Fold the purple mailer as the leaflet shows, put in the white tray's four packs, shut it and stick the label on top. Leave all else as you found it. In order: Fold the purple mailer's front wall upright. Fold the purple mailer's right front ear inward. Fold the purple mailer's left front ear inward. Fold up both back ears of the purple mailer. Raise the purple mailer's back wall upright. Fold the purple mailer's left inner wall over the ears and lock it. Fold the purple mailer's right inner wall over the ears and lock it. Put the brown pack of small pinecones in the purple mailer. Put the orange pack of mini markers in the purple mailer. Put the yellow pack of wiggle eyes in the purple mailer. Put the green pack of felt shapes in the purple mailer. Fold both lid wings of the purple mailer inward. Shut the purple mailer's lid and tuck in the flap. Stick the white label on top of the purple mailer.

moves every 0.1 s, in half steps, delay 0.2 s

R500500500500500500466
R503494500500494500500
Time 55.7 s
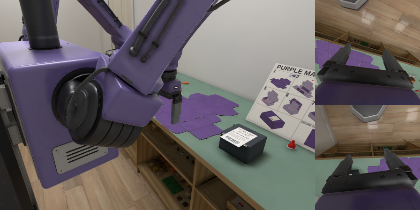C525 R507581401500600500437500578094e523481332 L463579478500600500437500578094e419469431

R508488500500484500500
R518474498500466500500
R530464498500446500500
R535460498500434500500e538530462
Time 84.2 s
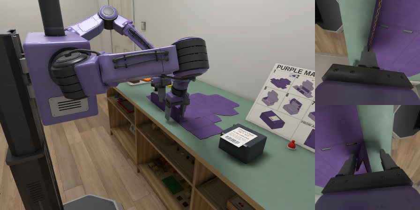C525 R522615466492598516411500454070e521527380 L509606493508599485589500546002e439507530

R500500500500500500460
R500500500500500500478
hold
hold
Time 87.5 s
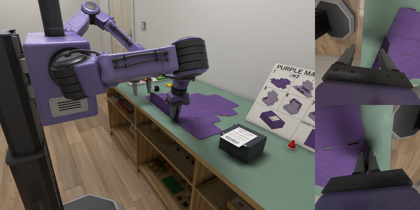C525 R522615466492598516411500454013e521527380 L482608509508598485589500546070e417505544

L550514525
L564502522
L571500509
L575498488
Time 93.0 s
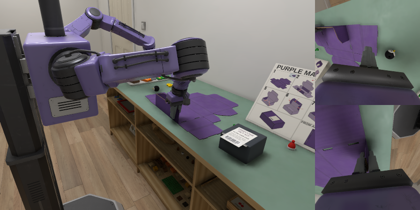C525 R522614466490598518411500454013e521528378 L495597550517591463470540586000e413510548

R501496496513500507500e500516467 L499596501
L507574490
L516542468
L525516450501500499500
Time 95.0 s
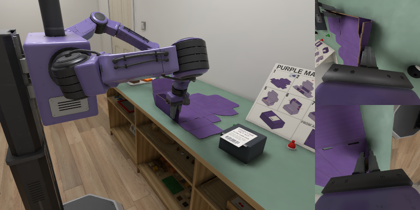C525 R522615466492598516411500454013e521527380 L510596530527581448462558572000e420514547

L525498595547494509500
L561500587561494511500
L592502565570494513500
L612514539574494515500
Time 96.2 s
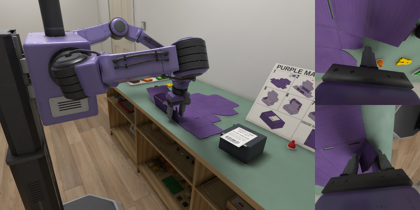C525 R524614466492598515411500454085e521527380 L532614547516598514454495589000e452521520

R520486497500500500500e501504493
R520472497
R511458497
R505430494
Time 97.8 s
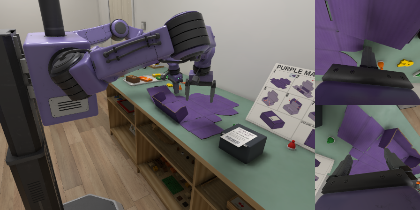C525 R551589456509598516406503534064e517512372 L533615547516598514454495589000e452522520

R588544506500572497460e507520562
R592554513500572497475e509536575
R590562516500570497500e508548582
R574580515501556496500e506558575
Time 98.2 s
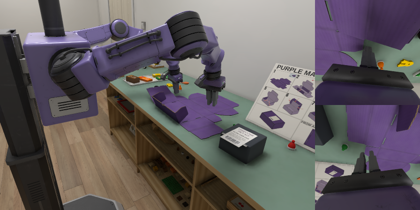C525 R567596456516598510430504571000e518515382 L533615547516598514454495589000e452522520

R551592510501540496500e506564561
R528586505500522497500
R513566501
R501538501
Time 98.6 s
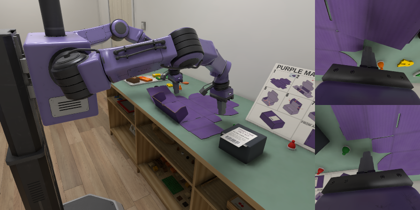C525 R578610458520598505453505588000e519526394 L533615547516598514454495589000e452522520

hold
hold
hold
hold
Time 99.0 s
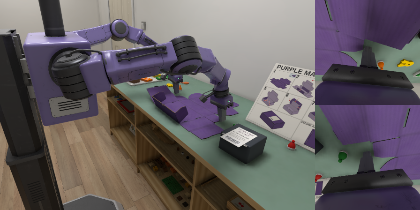C525 R578615458520598505454505589000e519528395 L533615547516598514454495589000e452522520

R501500501 L497500500500498500500
R503500503500498500500 L494500500
R503500506 L494498500500496500500
R503500506500496500500 L494500500
L496500499
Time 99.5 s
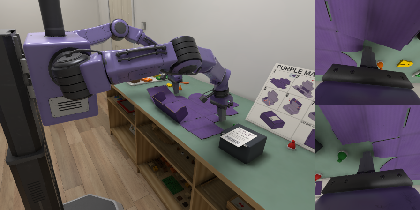C525 R579615459520598505453505588000e519529396 L532615547516598514453495588000e452521520

hold
hold
R500500500 L500500500
R500506500 L500508500
R499514501 L501514499
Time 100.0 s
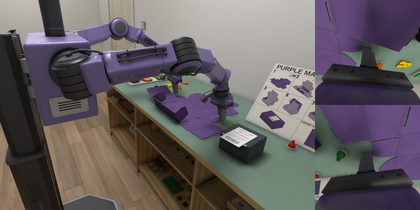C525 R579615459520598505452505588000e519529396 L532615547516598514452495588000e452520520

R499520501 L500520497e502514504
R499520504 L501520496e503514503
R497514506 L503514494e500510500
R495506509 L504506493e503506497
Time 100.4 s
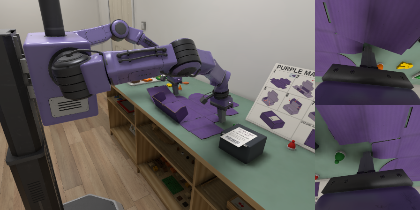C525 R579618460520598505452505588000e519531397 L532618546515598514453495588000e452523520

R493502510 L505502489
R495502511 L505504489
L505504491
L504502493
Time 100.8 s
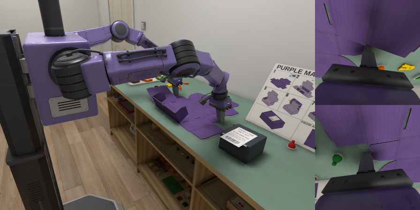C525 R578618461520598505452505588000e518531398 L532618545515598515452494588000e453523520

R497496506 L504496493
R497486506 L504488493
R496476507 L505476491
R493468510 L505468489
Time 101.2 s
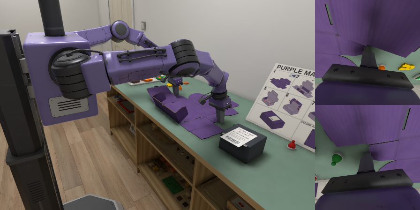C525 R578618461521598505452506588000e518531398 L532618545515598515452494588000e453523519

R490466513 L507464484
R489466517 L509464481499500499500
R489466520 L512466478
R488470524 L513470477
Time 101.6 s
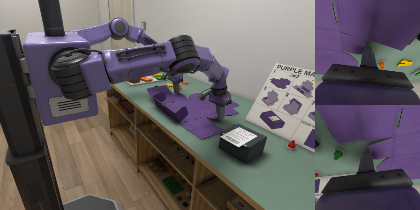C525 R577612462521598505452506588000e518527398 L533612544515598515452494588000e452519519

R489478520 L511480480
R493492513
hold
hold
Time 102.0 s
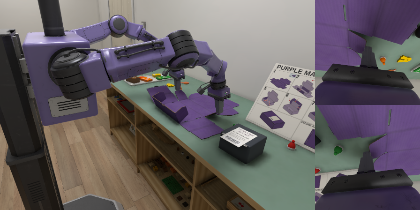C525 R576607465521598505452506588000e517525399 L534607542515598515452494588000e452517517

R504508493510500504500e511510474 L497508506491500495500
R511512483519500509500 L492512517481500491500
R517514470523500513500 L487514529476500488500
R519512468523500513500 L483512533474500487500
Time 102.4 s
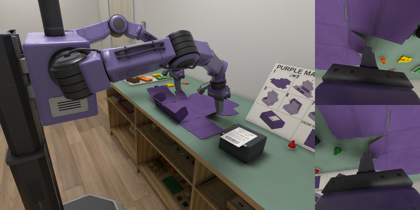C525 R576608464519598509452501588000e518526396 L534608543518598511452499588000e451517520

R513516474524500512500 L484516526477500487500
R508524483524500512500 L489522517477500487500
R505530489524500512500 L493530510477500487500
R505532491522500512500 L499530507477500487500
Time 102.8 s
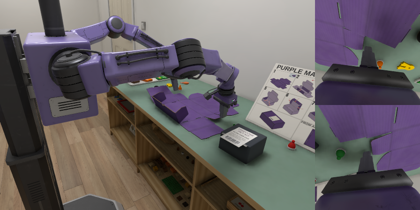C525 R579611459511597524453484587000e521530387 L531611547525597497453515587000e445520530

R500530500519500509500 L501530499480500489500
R493524510514500508500 L505524491486500492500
R489516517 L509516481
R485504524 L512506476
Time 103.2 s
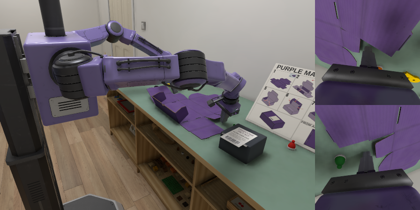C525 R579617459505594535454471584000e522536383 L531617547532594485455529584000e442526535

R487494523 L512492476
R491482516 L508482483
R492472514 L508472486
R489466520 L509466481
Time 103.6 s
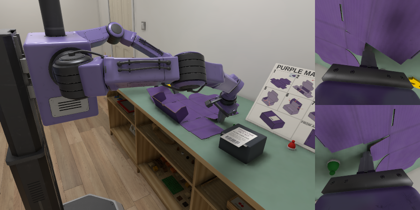C525 R577616462504593536455470584000e522536385 L533616544533593484455530584000e443526534

R487464526 L513466474
R483466533 L516468466
R476474543e496490516 L523474455
R473480549 L527480451
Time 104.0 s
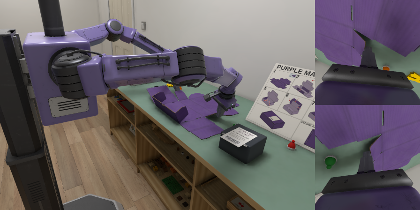C525 R575610466504593536454469584000e521532386 L535610540533593484455530584000e444522532

R470486552 L527484448
R473490552 L527492448
R473500552 L527500448
R473510552 L528512450
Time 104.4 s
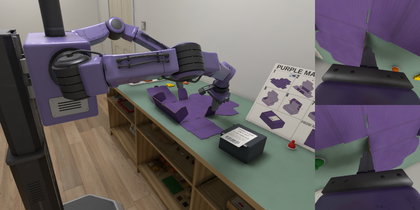C525 R570607475504593536455470584000e520531391 L540607531533593484455530584000e447520527

R475524547 L524524454
R477532542 L521532460
R480534536 L519534465
R483532533 L517532467
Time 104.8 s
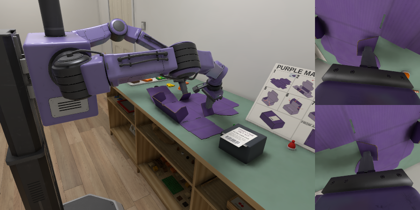C525 R566610483504593536455469584000e519533398 L544610523533593484455530584000e451523522

R483524533 L517524467
R483518530 L517516467
R488508522 L513508477
hold
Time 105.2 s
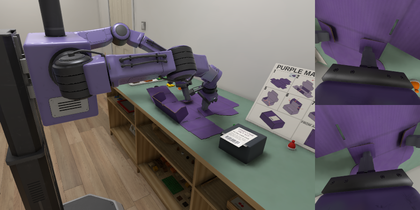C525 R563615489504593536455470584000e517536403 L548615517533593484455530584000e455527518

hold
L500502500
hold
hold
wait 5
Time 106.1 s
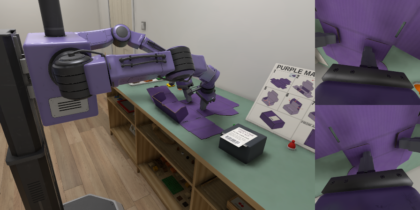C525 R562615490504593536455469584000e517536404 L548615516533593484455530584000e455528517

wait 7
R503498497 L497500503
R512488478 L488488522
R523474458e514486459 L477474542e477478536
R527464448 L473462552e469470542
R525458450 L473458549e471470536
R524466454 L474466545
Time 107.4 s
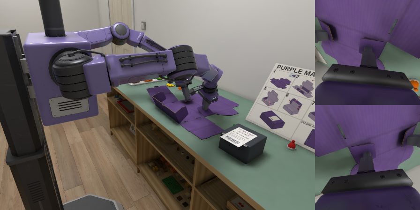C525 R565612485504593536455469584000e518534399 L545612521533593484455531584000e452524522

R521474451 L480478550503500500500
R501480438491494497500 L501494566518496498500
R469482425483488495500 L528506578538494495500
R433484428481480493500 L561516560552494491500
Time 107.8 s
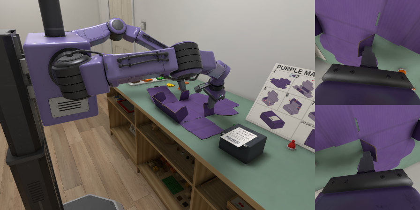C525 R568607476504594535454470584000e520530391 L542607531533593487454528584000e448521526

R405490449484472496500 L577520529555496491500
R398498500494462497500e498478476 L565516492541498495500
R405506548503454500500 L539510473525498496500
R416510586510450498500 L516506477513498498500
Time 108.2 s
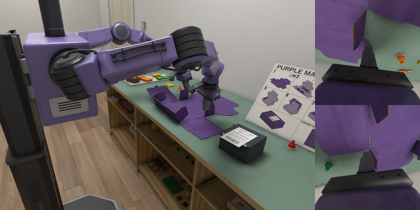C525 R555604467503596528440480577000e519520381 L553610538537592515453504588000e457528514

R422514603513450498500
R427524601513460498500
R428536594508472500500e493538565
R430548583506484500500e489534567
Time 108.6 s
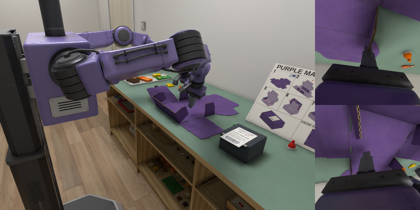C525 R540607483495594533420476555000e519525390 L555611535537591521452500588000e459528509

R437554573e486536567
R455548551e487526551
R474540528e492524531
R490526510
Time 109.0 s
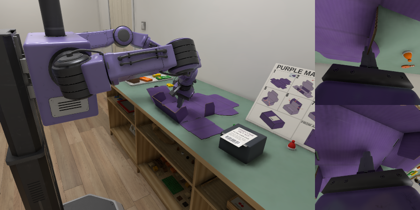C525 R529616496492593535416475549000e517531402 L555611535537591521452500588000e459528509

R497520503
R497520503
hold
hold
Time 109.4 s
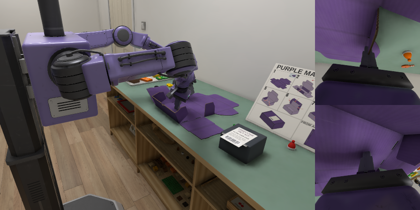C525 R528617497493593536416475549000e517532403 L555611535537590521452500588000e459528509

hold
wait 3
L504504504
hold
hold
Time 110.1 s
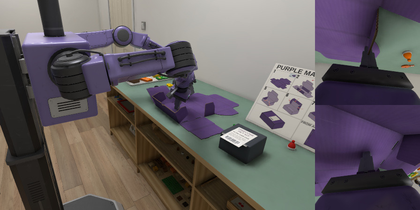C525 R528617497493593535416475549000e517532403 L555611535537590521452500588000e459529509

hold
L503504506
L504504507500502500500
L506504508
L504502507499502501500
